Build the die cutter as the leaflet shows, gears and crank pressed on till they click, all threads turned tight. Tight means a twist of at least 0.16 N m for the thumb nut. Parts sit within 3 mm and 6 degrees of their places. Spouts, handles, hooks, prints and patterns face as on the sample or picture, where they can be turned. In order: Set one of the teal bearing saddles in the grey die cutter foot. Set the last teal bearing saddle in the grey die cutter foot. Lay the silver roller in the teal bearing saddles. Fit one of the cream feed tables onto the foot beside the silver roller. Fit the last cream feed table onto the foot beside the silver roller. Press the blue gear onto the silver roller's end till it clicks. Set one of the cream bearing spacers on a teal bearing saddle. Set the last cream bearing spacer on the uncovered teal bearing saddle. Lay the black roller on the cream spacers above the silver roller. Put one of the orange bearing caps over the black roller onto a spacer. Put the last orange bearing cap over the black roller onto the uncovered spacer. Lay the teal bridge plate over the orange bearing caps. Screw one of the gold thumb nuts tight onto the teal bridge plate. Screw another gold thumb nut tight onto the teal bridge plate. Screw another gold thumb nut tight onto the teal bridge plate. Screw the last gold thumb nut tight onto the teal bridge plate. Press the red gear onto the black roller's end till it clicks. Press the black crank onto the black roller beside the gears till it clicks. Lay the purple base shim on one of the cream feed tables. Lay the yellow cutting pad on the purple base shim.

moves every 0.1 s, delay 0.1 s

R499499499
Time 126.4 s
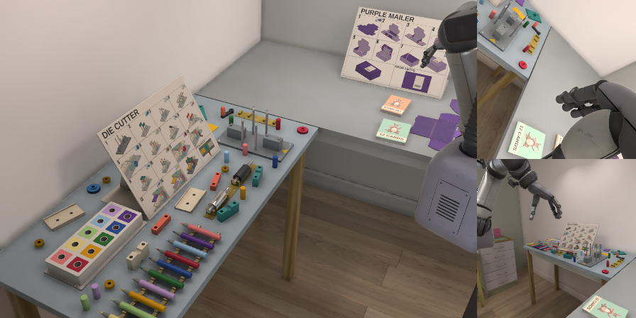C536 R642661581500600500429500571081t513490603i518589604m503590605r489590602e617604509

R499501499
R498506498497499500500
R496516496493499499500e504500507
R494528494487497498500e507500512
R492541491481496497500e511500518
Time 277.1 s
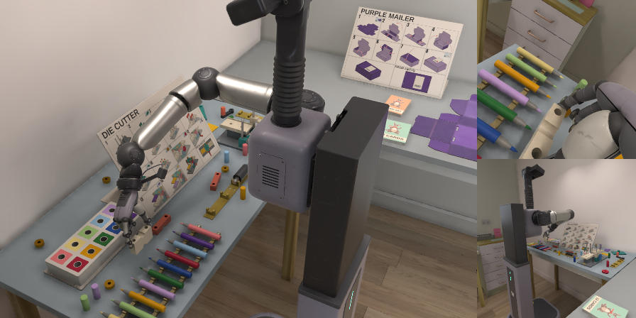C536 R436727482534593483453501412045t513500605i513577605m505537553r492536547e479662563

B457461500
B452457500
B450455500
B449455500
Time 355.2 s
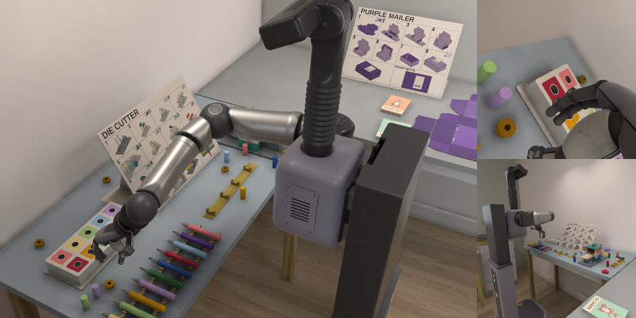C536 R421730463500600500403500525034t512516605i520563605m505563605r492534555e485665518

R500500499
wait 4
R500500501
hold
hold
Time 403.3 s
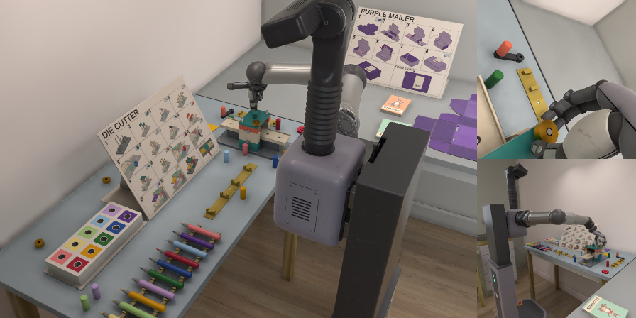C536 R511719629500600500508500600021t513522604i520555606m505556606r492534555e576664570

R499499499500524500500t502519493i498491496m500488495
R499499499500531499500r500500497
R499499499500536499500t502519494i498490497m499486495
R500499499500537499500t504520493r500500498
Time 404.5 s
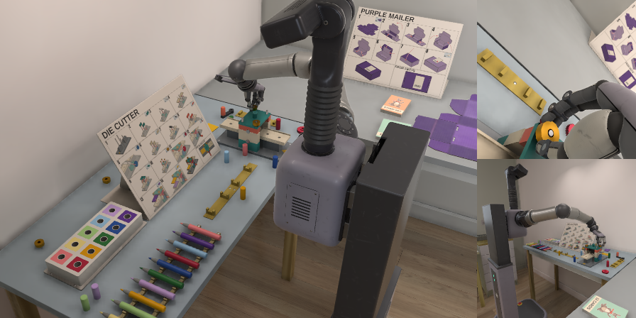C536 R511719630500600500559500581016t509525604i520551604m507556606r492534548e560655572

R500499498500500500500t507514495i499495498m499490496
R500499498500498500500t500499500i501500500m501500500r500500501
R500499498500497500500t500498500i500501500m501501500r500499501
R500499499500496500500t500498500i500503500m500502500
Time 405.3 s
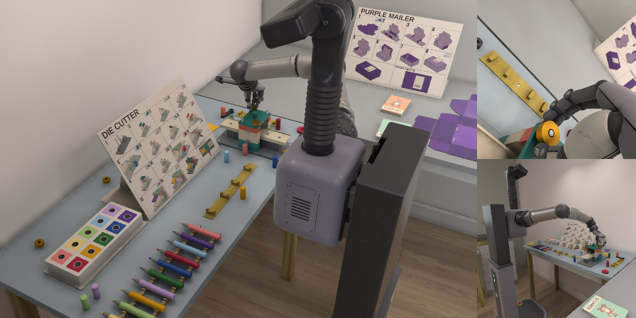C536 R511719630500600500554500584023t509522604i520555605m507559606r492534549e562656572

Ri500502501m499499500r500500504
hold
Rt501500500r500500502
hold
R500497499
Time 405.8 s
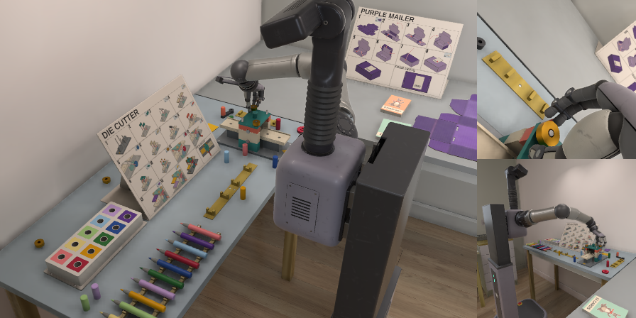C536 R511719630500600500551500586031t512517604i520561606m506561605r492534555e563656572

R501488499
R501477499501499500500t500498500i499502500m500501500
R501462499
R500449499
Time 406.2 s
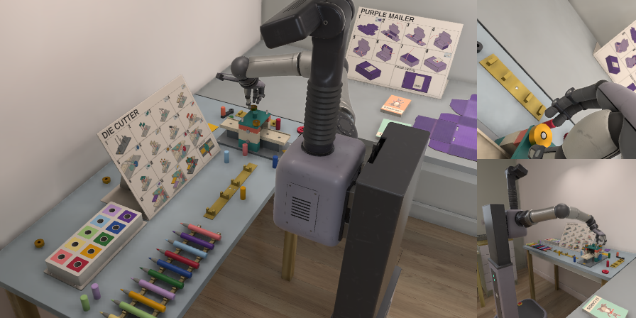C536 R511715630500600500551500586033t512517604i520562606m506562605r492534556e563655572

R500435499e505489497
R500425498
R500423498
R500428498500500500500
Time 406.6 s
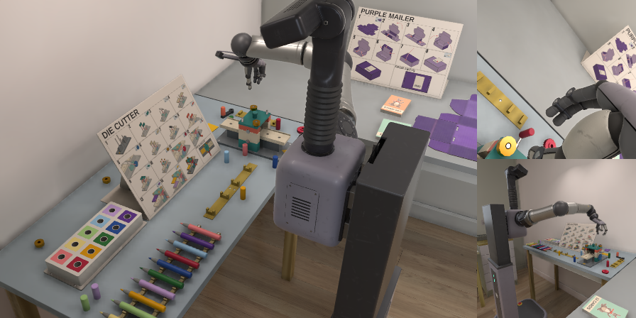C536 R511694630500600501551500586034t512516604i519563606m506562605r492534556e566652571

R500443498
R500459498
R500477499
R500489499
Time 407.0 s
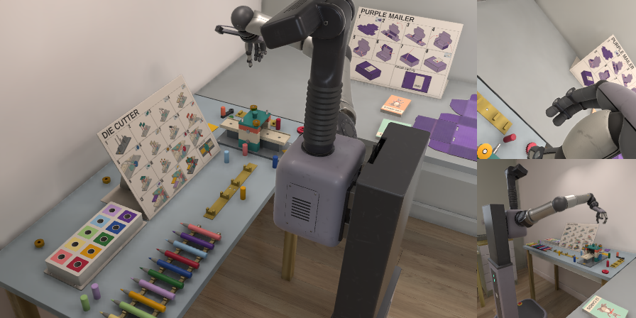C536 R511676629500600500551500586034t512516604i519563606m506562605r492534556e564645569

R500496499
hold
hold
B500500501
B502501507
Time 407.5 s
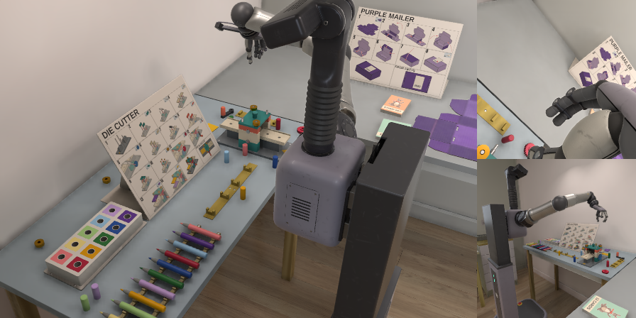C536 R511674629500600500551500586034t512516604i519563606m506562605r492534556e563644569

B504504520
B507507535
B510510549
B513512560
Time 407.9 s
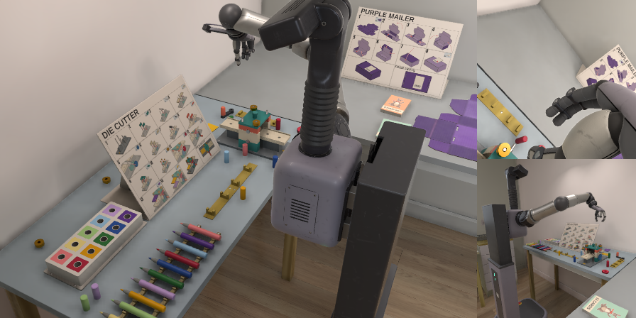C536 R498674626500600500545500589034t512516604i519563606m506562605r492534556e556644569

B515515569
B516516575
B516516578
B515516578
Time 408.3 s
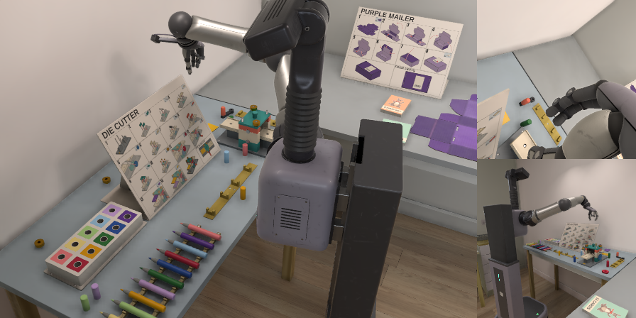C536 R457674609500600500526500596034t512516604i519563606m506562605r492534556e528644565

B515516574
B514514568
B512512559
B510510548
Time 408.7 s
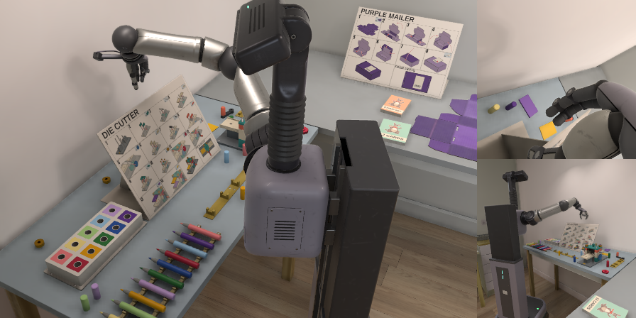C536 R420674584500600501506499600034t512516604i519563606m506562605r492534556e498644555

B507507535
B504504520
hold
hold
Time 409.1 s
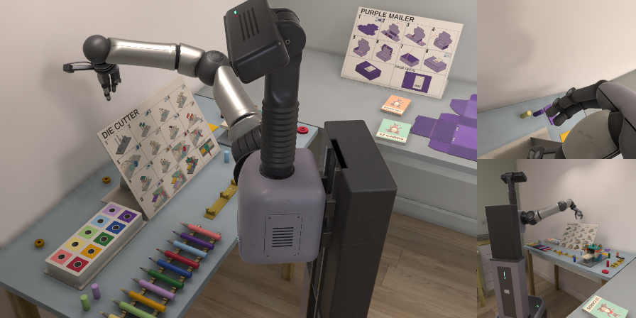C536 R407674571500600501497499600034t512516604i519563606m506562605r492534556e483644548

hold
hold
hold
hold
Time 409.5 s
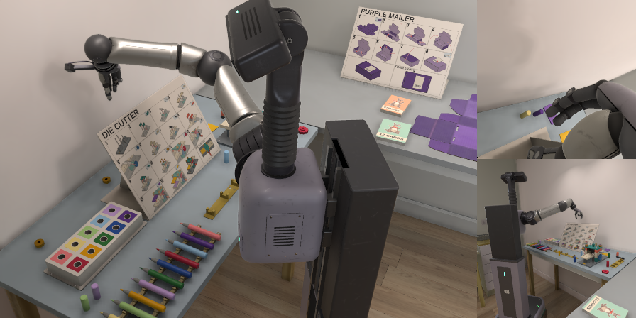C536 R407674571500600500497500600034t512516604i519563606m506562605r492534556e483644548

hold
hold
R497500492500497500500
R492503484500493500500
R485509473500486500500
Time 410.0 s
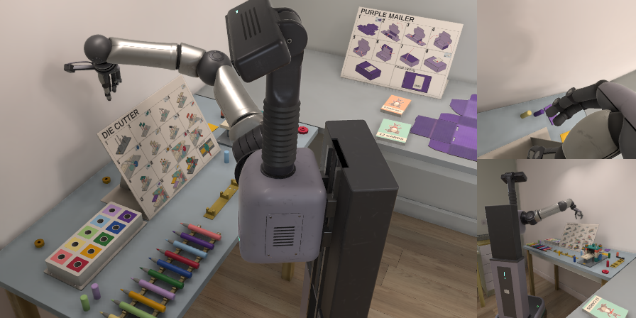C536 R407674570500600500496500600034t512516604i519563606m506562605r492534556e483644547

R480516465500480500500
R475524457500473500500
R472531451500467500500
R471535449500463500500
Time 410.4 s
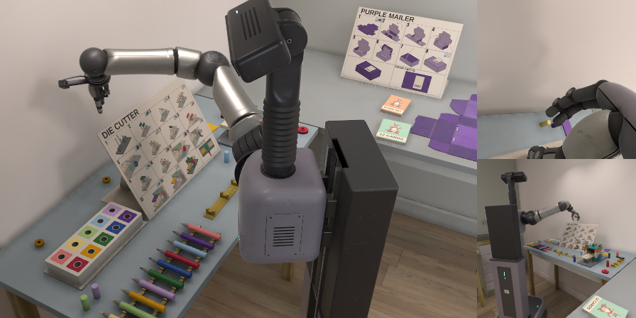C536 R400680559500600500472500596034t512516604i519563606m506562605r492534556e482644547

R471537450500462500500
R473537452500461500500
R473537454499461500500e489511498
R474536455499461500500
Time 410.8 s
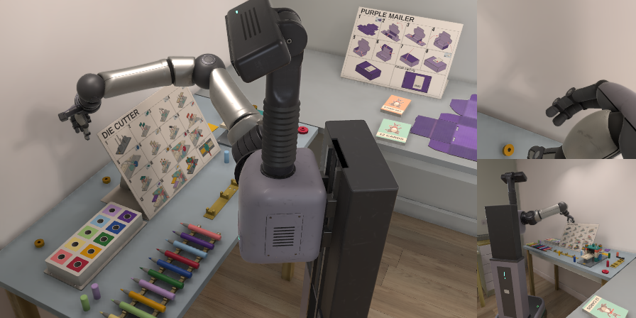C536 R390693543500600501434500575034t512516604i519563606m506562605r492534556e479646546

R474536455499461501500
R474536455500460501500
R474537455500460501500
R473538454500460501500
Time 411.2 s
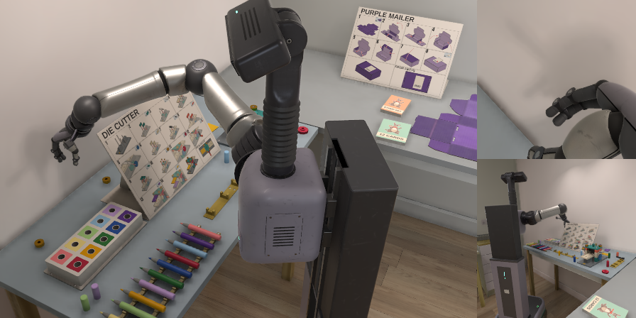C536 R382705528500600500408500539034t512516604i519563606m506562605r492534556e475648544

R473539454500461500500
R472539452500462500500
R472539453500463501500
R473536455499468501500
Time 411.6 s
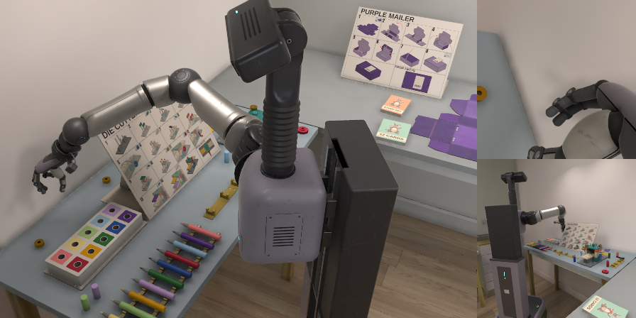C536 R373718512501600501400501495034t512516604i519563606m506562605r492534556e465652538

R477531461499473501500
R482523470499481501500
R488516478500487501500
R494508487500493501500
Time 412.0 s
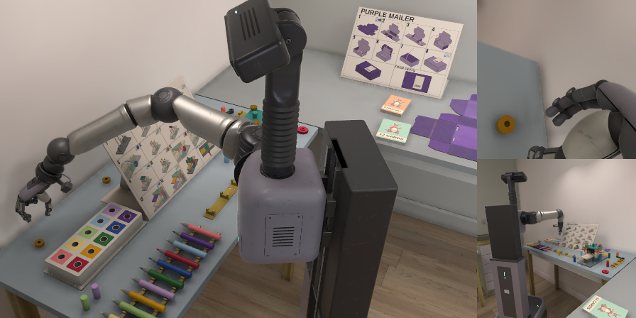C536 R365729500500600500406500466034t512516604i519563606m506562605r492534556e455660529

hold
hold
hold
hold
hold
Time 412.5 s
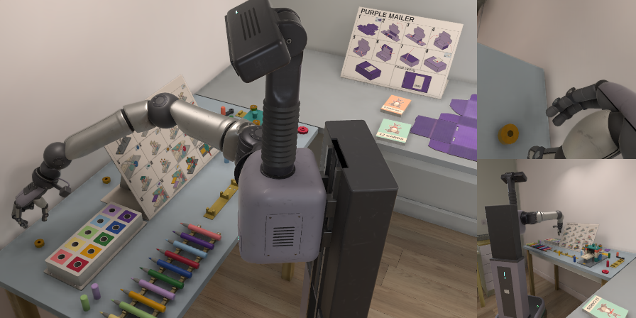C536 R364730498500600500408500462034t512516604i519563606m506562605r492534556e453663527

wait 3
R501506498
R501513495e498510498
R501524492
R501529491
R501531492501501500500
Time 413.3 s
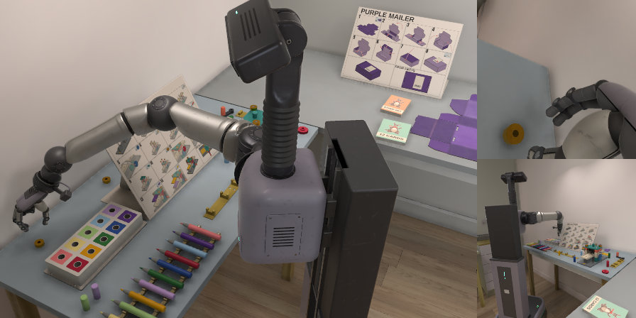C536 R364734497500600500408500462034t512516604i519563606m506562605r492534556e452665526

R501528494
R501523496
R501519498500500500500
hold
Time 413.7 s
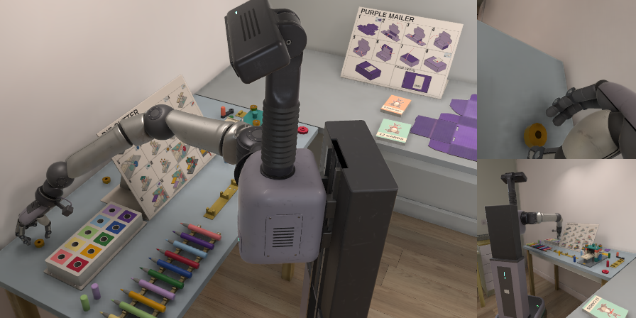C536 R364743495500600500407500462034t512516604i519563606m506562605r492534556e450670523

R501505499
hold
Rt500504500i500495500m500496500
Rt500505500i500494500m500495500
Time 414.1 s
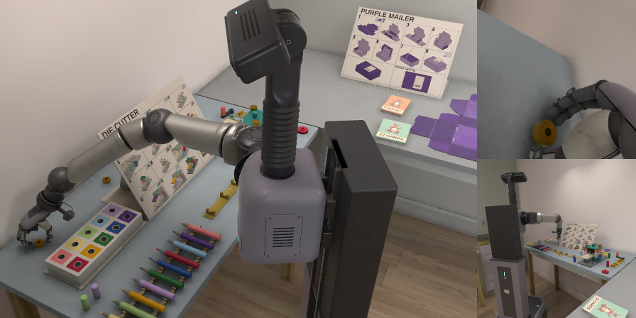C536 R364747495500600500407500462034t512516604i519563606m506562605r492534556e450672522

Rt500505500i500494500m500495500
Rt500504500i500494500m500495500
Rt500504500i500494500m500495500
Rt500504500i500494500m500495500
